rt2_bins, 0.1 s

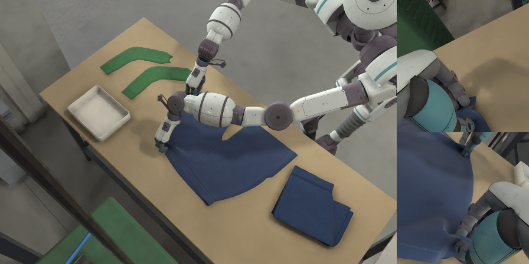R 717 -308 19, 0 0 -100, 90 43 0, 2, tips 23 52 148, 30 72 152, 6 76 153. L 965 -89 22, 0 0 -100, -76 -65 0, 22, tips 21 -37 153, 30 -79 154, 6 -81 154. Base. Camera 1100 779 1677, -16 -46 -88, -93 37 -2

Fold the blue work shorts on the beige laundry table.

0 128 128 128 128 128 128 255 128 128 128 128 128 128 128 128 128 127 127 127 128 128 128 221 128 127 128 128 129 128 128 129 128 128 128 128
